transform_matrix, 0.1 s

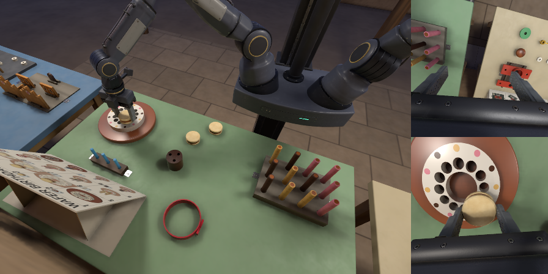R 362 -613 86, 0 0 -100, 0 100 0, 57. L 426 324 305, 0 0 -100, 0 100 0, 110. Base. Camera 813 -169 659, -61 -16 -78, -28 96 3
right matrix: -1.000 0.000 0.002 0.362 0.000 1.000 0.001 -0.613 -0.002 0.001 -1.000 0.086; gripper: 0.057
left matrix: -1.000 0.000 -0.002 0.426 0.000 1.000 0.000 0.324 0.002 0.000 -1.000 0.305; gripper: 0.110
base: 0.000 0.000 0.000

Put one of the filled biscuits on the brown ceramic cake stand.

right matrix: -1.000 0.001 0.003 0.352 0.001 1.000 -0.004 -0.642 -0.003 -0.004 -1.000 0.077; gripper: 0.055
left matrix: -1.000 0.000 -0.001 0.426 0.000 1.000 0.000 0.323 0.001 0.000 -1.000 0.305
